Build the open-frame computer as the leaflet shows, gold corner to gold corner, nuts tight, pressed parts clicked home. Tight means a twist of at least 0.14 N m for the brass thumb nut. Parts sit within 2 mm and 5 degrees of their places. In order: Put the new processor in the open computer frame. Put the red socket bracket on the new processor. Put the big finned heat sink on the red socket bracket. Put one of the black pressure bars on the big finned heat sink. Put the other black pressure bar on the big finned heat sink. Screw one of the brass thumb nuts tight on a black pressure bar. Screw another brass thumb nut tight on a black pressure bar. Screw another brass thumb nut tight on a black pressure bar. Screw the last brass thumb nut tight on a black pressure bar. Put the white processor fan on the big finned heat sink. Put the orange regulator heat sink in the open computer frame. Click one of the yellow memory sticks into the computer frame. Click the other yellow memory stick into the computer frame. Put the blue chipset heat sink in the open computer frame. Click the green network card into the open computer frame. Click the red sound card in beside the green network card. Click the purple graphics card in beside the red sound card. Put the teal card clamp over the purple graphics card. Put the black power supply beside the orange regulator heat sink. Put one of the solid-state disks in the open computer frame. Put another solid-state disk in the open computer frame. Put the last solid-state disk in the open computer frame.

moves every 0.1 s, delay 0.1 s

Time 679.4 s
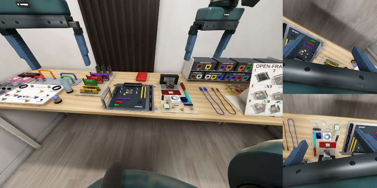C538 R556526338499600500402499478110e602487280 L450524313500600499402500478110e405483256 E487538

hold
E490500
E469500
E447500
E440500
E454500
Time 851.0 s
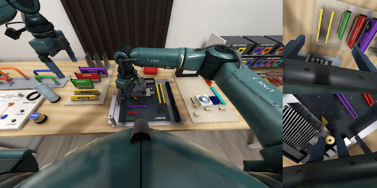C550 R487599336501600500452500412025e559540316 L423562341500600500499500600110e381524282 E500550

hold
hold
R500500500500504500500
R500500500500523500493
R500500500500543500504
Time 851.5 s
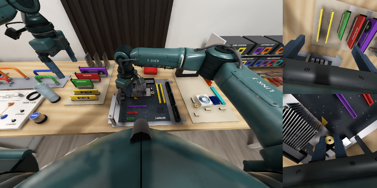C550 R487599336501600499450500413019e559540316 L423562341500600500499500600110e381524282 E500550

R500500500500552500500
R500500500500553500500
R500500500500553500500
R500500500500553500500
R500500500500553500500
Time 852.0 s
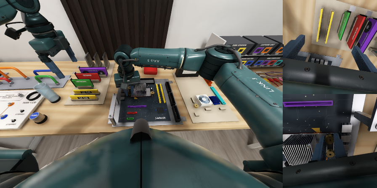C550 R487599336501600500401501487019e559540316 L423562341500600500499500600110e381524282 E500550

R500500500500553500500
R500500500500554500500
R499500500500554500500
R499500500500553500500
R499500500500553500500
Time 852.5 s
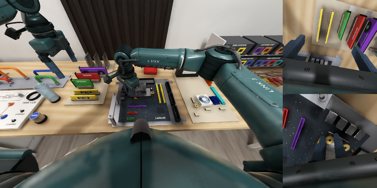C550 R487599336501600500437501578019e559541316 L423562341500600500499500600110e381524282 E500550

R499500501500553500500
R499500501500553500500
R499500501500553500500
R499500501500554501500
R499500501500553501500
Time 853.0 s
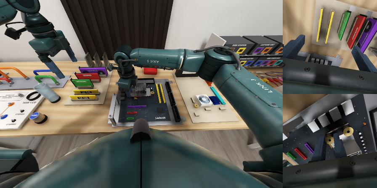C550 R487599336502600500533500594019e559541316 L423562341500600500499500600110e381524282 E500550

R499500501500553500500
R499500501500554500500
R499500501501554500500
R499500502501553500500
R500500502501553500500
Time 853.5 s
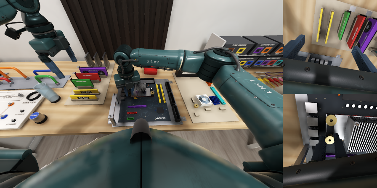C550 R487599335501600499598499521019e559542316 L423562341500600500499500600110e381524282 E500550

R500500502500553500500
R500500502500553500500
R500499502501554500500
R500499502501554500500
R500499502500553500500
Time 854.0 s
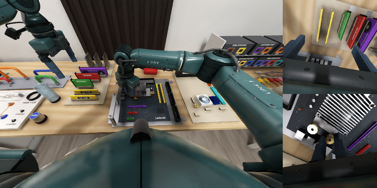C550 R487599335501600499570499428019e559543316 L423562341500600500499500600110e381524282 E500550

R500499501500549500500
R500499501500531500500
R500499501500511500500
hold
hold
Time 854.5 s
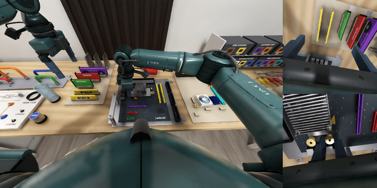C550 R487599336501600499509499400019e559544316 L423562341500600500499500600110e381524282 E500550

R500499501500500500510
R500499501500500500507
hold
hold
R500500500500496500500
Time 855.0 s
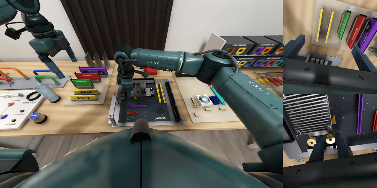C550 R487599336501600499508499400026e559544316 L423562341500600500499500600110e381524282 E500550

R500501500500477500500
R500501500500457500500
R500500500500448500500
R500500500501447500500
R500500500501447500500
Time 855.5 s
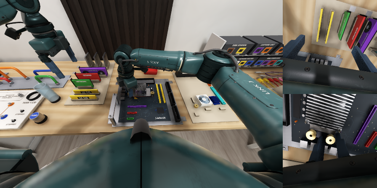C550 R487599336501600499559499419026e559544316 L423562341500600500499500600110e381524282 E500550

R501500500500447500500
R500499500500447500500
R500500500500447500500
R500500500500446500500
R500500500500447500500
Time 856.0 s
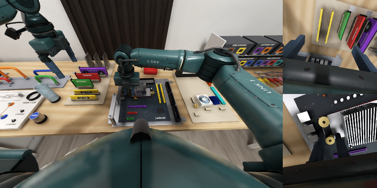C550 R487599336501600500600499507026e559542316 L423562341500600500499500600110e381524282 E500550

R500500500500447500500
R500500500500447500500
R500500500500447500500
R500500500500447500500
R500500500500446500500
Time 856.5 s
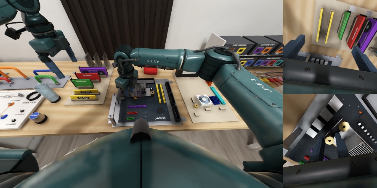C550 R487599336501600500546500589026e559541316 L423562341500600500499500600110e381524282 E500550

R500500500500447500500
R500500500500447500500
R500500500500446500500
R500500500500447500500
R500500500500447500500
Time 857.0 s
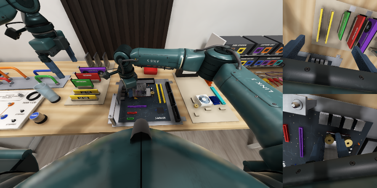C550 R487599336501600500448501586026e559541316 L423562341500600500499500600110e381524282 E500550

R500500500500447500500
R500500500500447500500
R500500500500447500500
R500500500500447500500
R500500500500446500500
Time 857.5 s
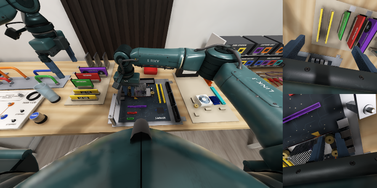C550 R487599336501600500400501502026e559540316 L423562341500600500499500600110e381524282 E500550

R500500500500446500500
R500500500500447500500
R500500500500451500500
R500500500500469500500
hold
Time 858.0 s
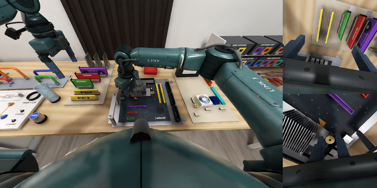C550 R487599336501600500444500417026e559540316 L423562341500600500499500600110e381524282 E500550

hold
R500500500500500500487
hold
hold
hold
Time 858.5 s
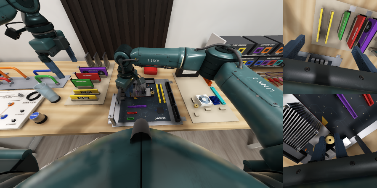C550 R487599336500600499452500412019e559540316 L423562341500600500499500600110e381524282 E500550

R500500500500504499500
R500500500500522499493
R500500500500540500504
R500500500500548500500
R500500500500550500500
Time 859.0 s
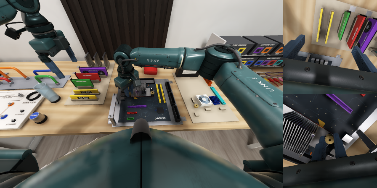C550 R487599336501600499427500431019e559540316 L423562341500600500499500600110e381524281 E500550

R500500500500550500500
R500500500500550500500
R500500500500550500500
R500500500500550500500
R500500500500550500500
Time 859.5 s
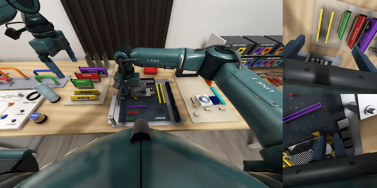C550 R487599336501600499402501520019e559540316 L423562341500600500499500600110e381524282 E500550

R500500500500550500500
R499500500500550500500
R499500500500550500500
R499500500500550500500
R499500501500550500500
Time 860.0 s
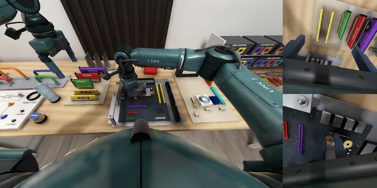C550 R487599336501600500459501591019e559541316 L423562341500600500499500600110e381524282 E500550

R500500501500550500500
R500500501500551500500
R500500501500551500500
R500500501500551500500
R501500500500550500500
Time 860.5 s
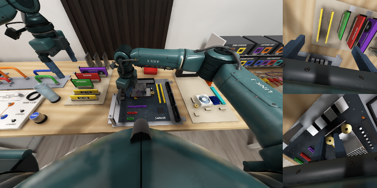C550 R487599336501600499551500586019e559541316 L423562341500600500499500600110e381524282 E500550

R501500500500547500500
R500500500500530499500
hold
R500500500500502500500
hold
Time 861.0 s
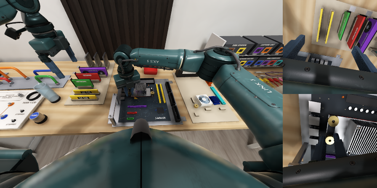C550 R487599336501600500592499539018e559542316 L423562341500600500499500600110e381524281 E500550

R500500500500500500510
R500500500500500500506
hold
hold
R500498500
R500491500
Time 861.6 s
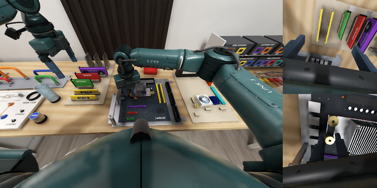C550 R487599336501600500592499539024e559542316 L423562341500600500499500600110e381524282 E500550

R500481500
R502471500500499500500
R505465499500497500500
R513471497500491500500
R520482496500485500506
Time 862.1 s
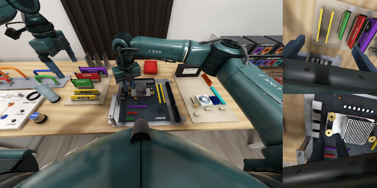C550 R488587336501600500591499541024e560535316 L423562341500600500499500600110e381524282 E500550

R524492496500483500500
R524497496500482500500
R524499495500482500500
R524501495500482499500
R525502495500482499500
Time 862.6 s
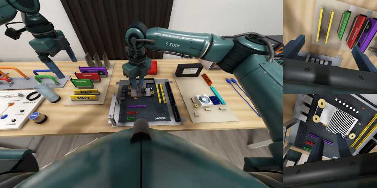C550 R501582333500600500574500568030e573533315 L423562341500600500499500600110e381524281 E500550

R525503496499482500500
R524503496499482500500
R524504495500482500500
R524505495500482500500
R524505496500482499500
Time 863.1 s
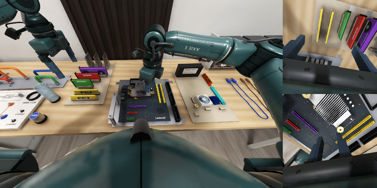C550 R514583330500600500546500589030e586535311 L423562341500600500499500600110e381524281 E500550

R524505496500482499500
R524505495500483500500
R524506495500483500500
R524506495500482500500
R524507496499482500500
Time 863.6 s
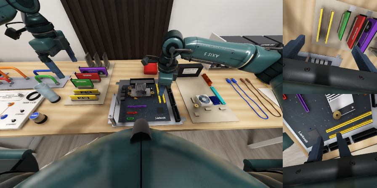C550 R527586328500600500513500599030e599537305 L423562341500600500499500600110e381524281 E500550

R524506496500482499500
R524506496500482499500
R524507495500482500500
R524507495500482500500
R524506496500482500500
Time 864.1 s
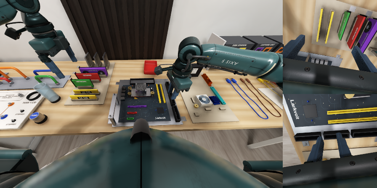C550 R541590325500600500478500598030e610540297 L423562341500600500499500600110e381524281 E500550

R524506496499482500500
R524507495500482499500
R524507495500482499500
R524506496500482500500
R524506496500482500500
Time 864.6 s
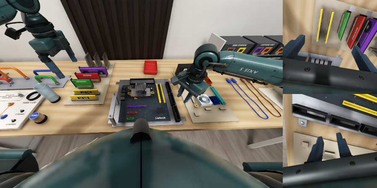C550 R554594322501600500446501584030e620541286 L423562341500600500499500600110e381524281 E500550

R524506495500482500500
R524506495500482500500
R523506496500483499500
R520506497500485499500
R516505497499488500500
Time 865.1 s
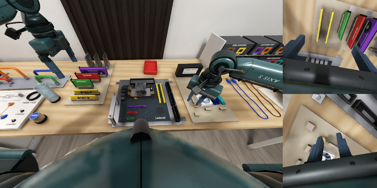C550 R568597319500600500421500562030e628541275 L423562341500600500499500600110e381524282 E500550

R512503498499491500500
R509502499500494500500
hold
R501500500500499500500
hold
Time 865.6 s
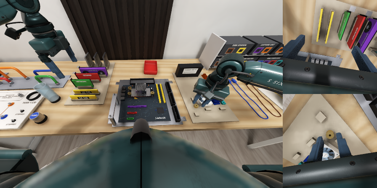C550 R574599318500600499413501549030e630541269 L423562341500600500499500600110e381524282 E500550

hold
R500505500
R499510500
R499514500
R500515500
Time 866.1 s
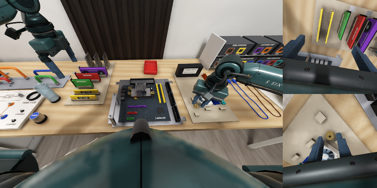C550 R574601318500600499413501548030e630542270 L423562341500600500499500600110e381524282 E500550

R500511500
hold
R500501500
R500500500500500500482
hold
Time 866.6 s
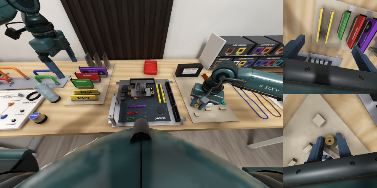C550 R574606318500600499413501548030e630543270 L423562341500600500499500600110e381524282 E500550

hold
hold
hold
hold
R500490500500500500494
R498481501500499499500
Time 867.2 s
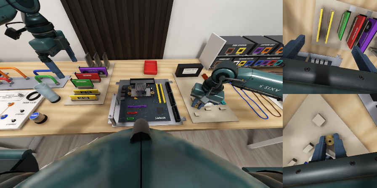C550 R574606318500600499413501549018e630543270 L423562341500600500499500600110e381524282 E500550

R489477505500494499500
R479478511500489500500e489491523
R470484515500485500500e483493531
R464489518500483500500
R462494519500482500500
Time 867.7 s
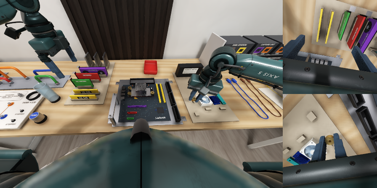C550 R565595323501600499406501535018e625540279 L423562341500600500499500600110e381524282 E500550

R462496519500481500500
R462497518500481501500
R462497518500481501500
R463497519501482500500
R462498519501482500500
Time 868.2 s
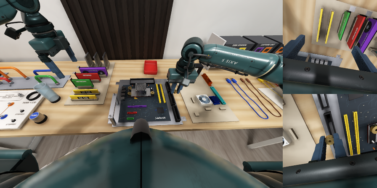C550 R544592333501600499400501499018e609540298 L423562341500600500499500600110e381524282 E500550

R462500519500481500500
R463502518500482500500
R468505515501484500500
R474507513501487501500
R482508510500491501500
